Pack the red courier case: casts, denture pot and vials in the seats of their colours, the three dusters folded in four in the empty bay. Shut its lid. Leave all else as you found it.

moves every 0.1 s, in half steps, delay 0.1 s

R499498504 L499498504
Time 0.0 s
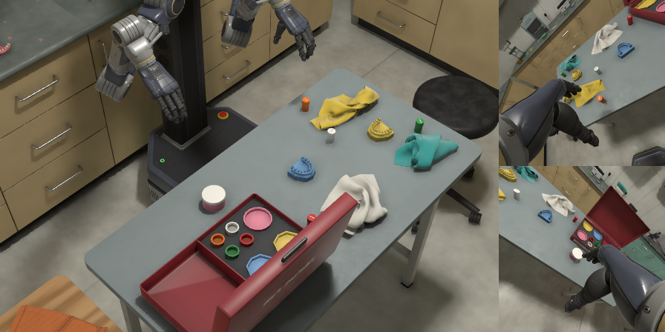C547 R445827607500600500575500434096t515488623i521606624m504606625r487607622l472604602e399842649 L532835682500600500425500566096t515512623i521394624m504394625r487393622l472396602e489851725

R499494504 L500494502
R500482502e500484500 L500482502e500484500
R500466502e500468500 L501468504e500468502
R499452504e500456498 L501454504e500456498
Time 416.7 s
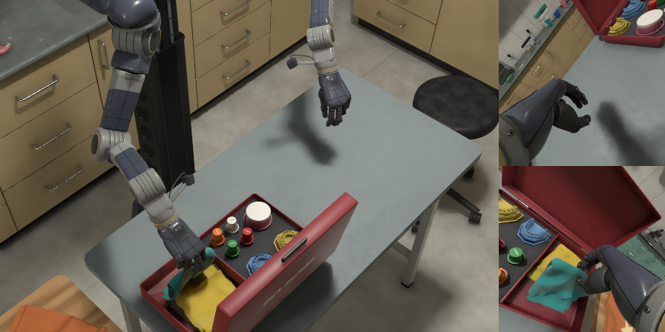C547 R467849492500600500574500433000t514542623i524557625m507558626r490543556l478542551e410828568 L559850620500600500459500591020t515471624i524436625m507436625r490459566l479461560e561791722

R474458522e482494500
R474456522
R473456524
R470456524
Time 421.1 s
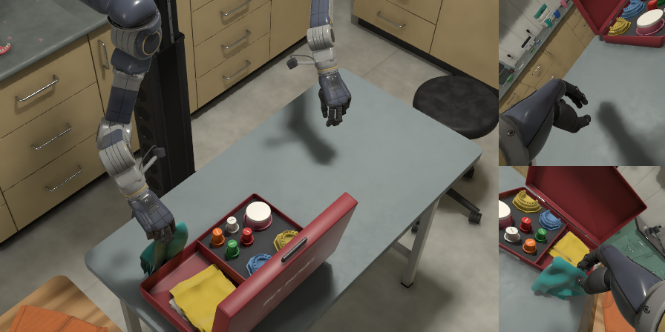C547 R450846508499600501573501432000t514542623i524557625m507558626r490543556l478542551e408836586 L559850620500600500459500591020t515471624i524436625m507436625r490459566l479461560e561791722

R533510474
R528510478
R527510476
R527510476
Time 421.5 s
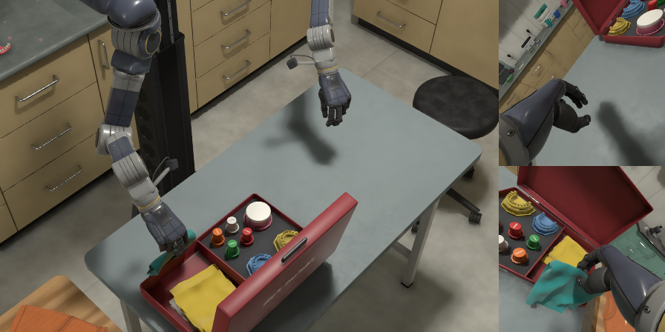C547 R458849502500600500573500432000t514542623i524557625m507558626r490543556l478542551e409834580 L559850620500600500459500591020t515471624i524436625m507436625r490459566l479461560e561791722

R527512476
R529512475
R529512475
R530512476
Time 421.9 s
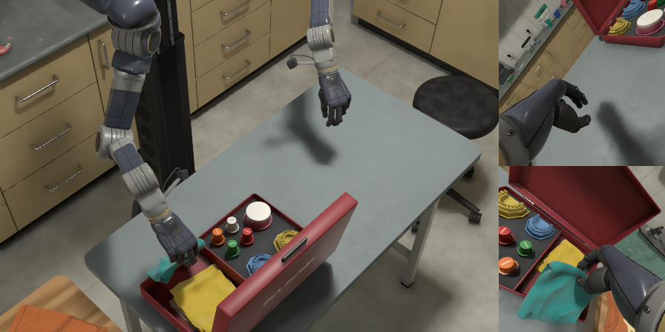C547 R464852496500600501573501432000t514542623i524557625m507558626r490543556l478542551e411832575 L559850620500600500459500591020t515471624i524436625m507436625r490459566l479461560e561791722

R530512476
R524510479
R518506484
R509502492
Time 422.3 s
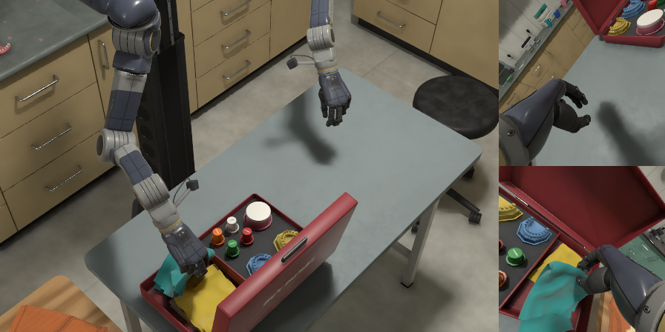C547 R470854491500600500573500431000t514542623i524557625m507558626r490543556l478542551e413830570 L559850620500600500459500591020t515471624i524436625m507436625r490459566l479461560e561791722

hold
hold
hold
hold
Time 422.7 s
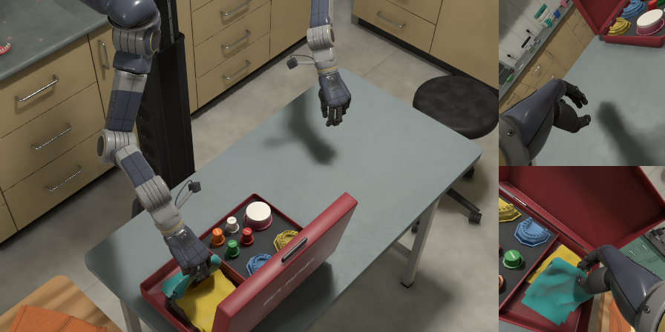C547 R471854490500600500573500431000t514542623i524557625m507558626r490543556l478542551e414829569 L559850620500600500459500591020t515471624i524436625m507436625r490459566l479461560e561791722

hold
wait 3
R489494512
R479488521
R471486525e483506517
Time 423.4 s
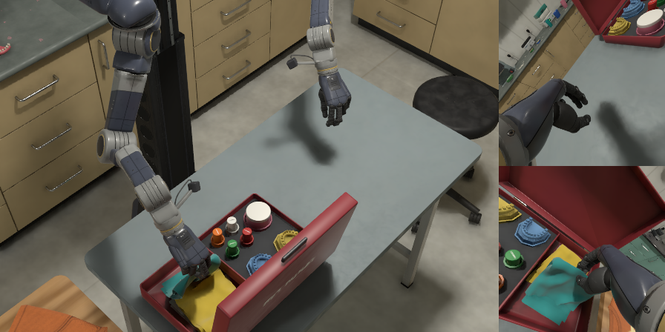C547 R470854491500600500573500431000t514542623i524557625m507558626r490543556l478542551e413830570 L559850620500600500459500591020t515471624i524436625m507436625r490459566l479461560e561791722

R468486528
R470490526
R473494524
R474496522
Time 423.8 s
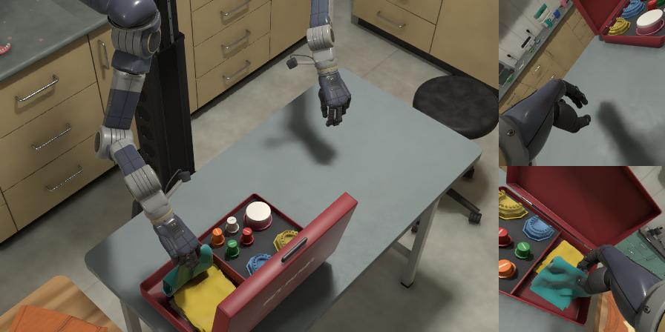C547 R464851496500600500573500431000t514542623i524557625m507558626r490543556l478542551e410832575 L559850620500600500459500591020t515471624i524436625m507436625r490459566l479461560e561791722

R477498520
R480498517
R486498515
R491504508
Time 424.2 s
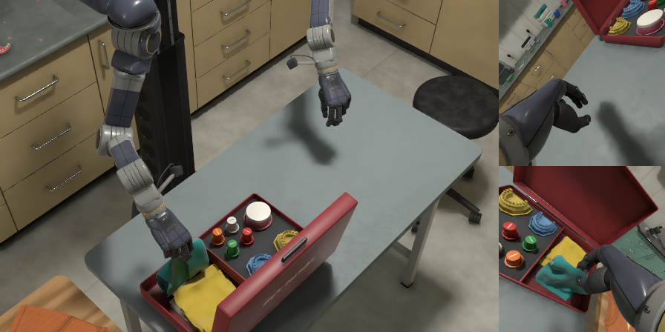C547 R459851500500600500573500431000t514542623i524557625m507558626r490543556l478542551e410834579 L559850620500600500459500591020t515471624i524436625m507436625r490459566l479461560e561791722

R497510503
R498514501
R501516502
R506518495
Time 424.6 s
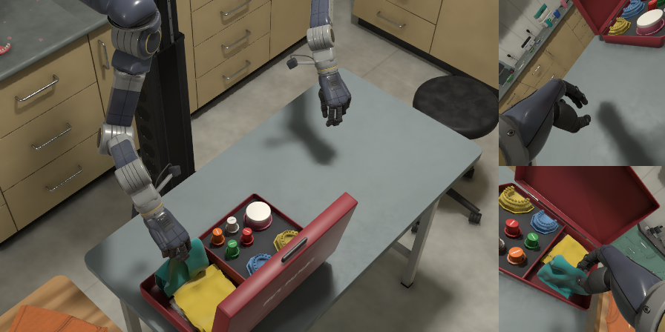C547 R458853501500600500573500431000t514542623i524557625m507558626r490543556l478542551e410835581 L559850620500600500459500591020t515471624i524436625m507436625r490459566l479461560e561791722

R512518489
R515514487
R515510487
R509506492
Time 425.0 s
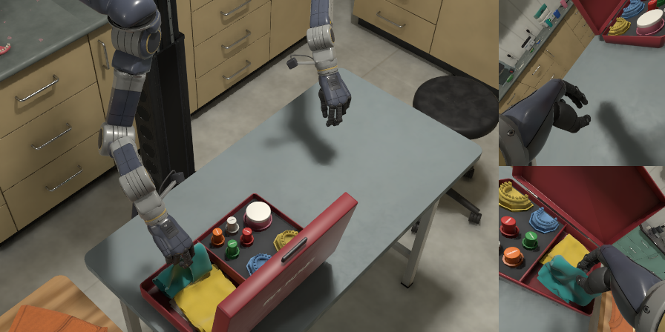C547 R461857499500600500573500432000t514542623i524557625m507558626r490543556l478542551e411834580 L559850620500600500459500591020t515471624i524436625m507436625r490459566l479461560e561791722

hold
hold
hold
hold
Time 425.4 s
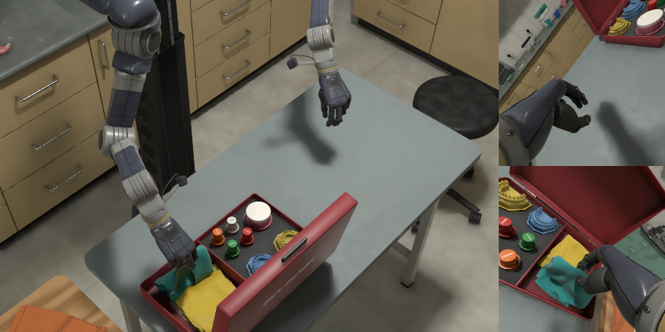C547 R462858498500600500573500431000t514542623i524557625m507558626r490543556l478542551e411834579 L559850620500600500459500591020t515471624i524436625m507436625r490459566l479461560e561791722

hold
hold
hold
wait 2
R506502498
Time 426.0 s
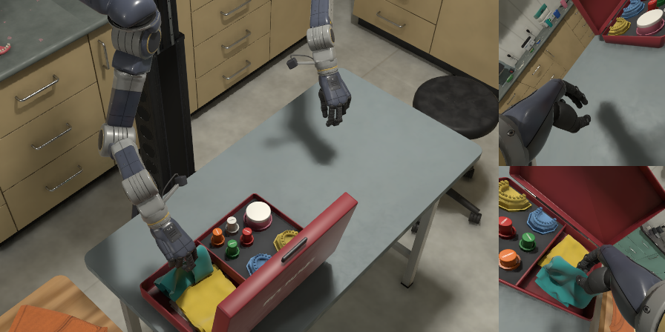C547 R462858498500600500573500431000t514542623i524557625m507558626r490543556l478542551e411834579 L559850620500600500459500591020t515471624i524436625m507436625r490459566l479461560e561791722

R515506490
R520508483
R523510480
R524514479
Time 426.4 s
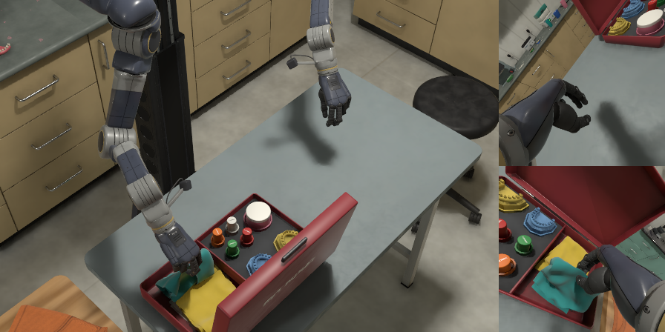C547 R465860495500600500573500432000t514542623i524557625m507558626r490543556l478542551e412833577 L559850620500600500459500591020t515471624i524436625m507436625r490459566l479461560e561791722

R524514479
R524514482
R522516483
R521518484
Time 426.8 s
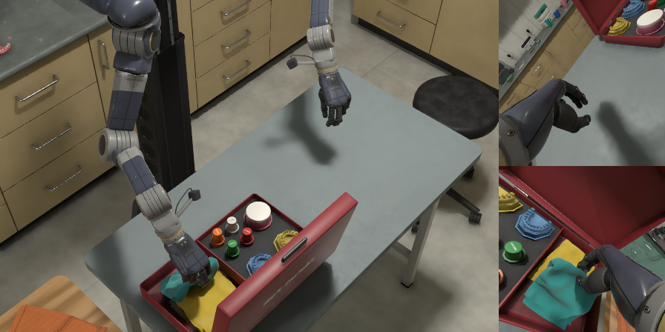C547 R471863490500600500573500432000t514542623i524557625m507558626r490543556l478542551e414831572 L559850620500600500459500591020t515471624i524436625m507436625r490459566l479461560e561791722

R519520486
R516516488
R512512492
R507506496
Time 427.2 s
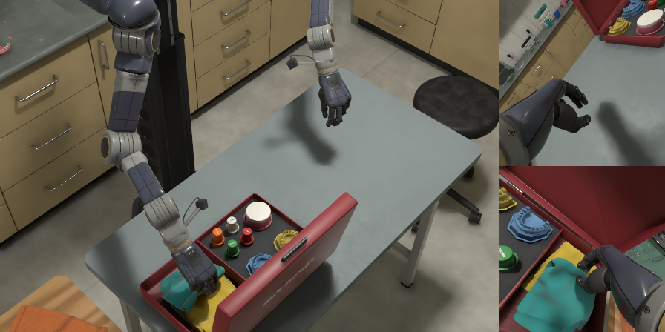C547 R475867487500600500573500432000t514542623i524557625m507558626r490543556l478542551e416830569 L559850620500600500459500591020t515471624i524436625m507436625r490459566l479461560e561791722

hold
hold
hold
hold
R502508499
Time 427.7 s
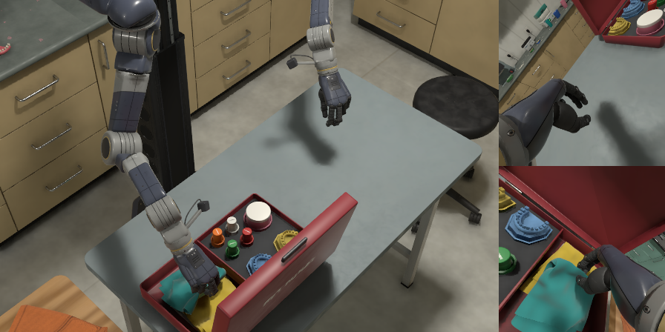C547 R476868487500600500573500431000t514542623i524557625m507558626r490543556l478542551e417830568 L559850620500600500459500591020t515471624i524436625m507436625r490459566l479461560e561791722

R505516496e499494493
R506516498
R503512497
R503508497
